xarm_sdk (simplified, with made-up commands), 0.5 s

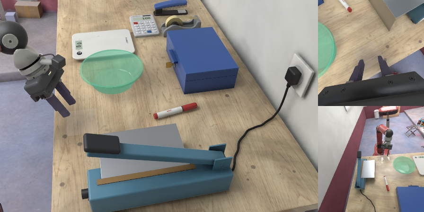R 541 67 845, 43 -19 -88, -31 -95 5, 40. Camera 639 -589 1443, 17 70 -69, 98 -21 2
arm.set_servo_cartesian([541.1, 66.6, 845.5, 176.6, -27.6, -16.4])
arm.set_gripper_position(311)

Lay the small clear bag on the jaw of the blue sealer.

arm.set_servo_cartesian([546.3, 67.1, 845.4, 179.8, -24.7, -1.8])
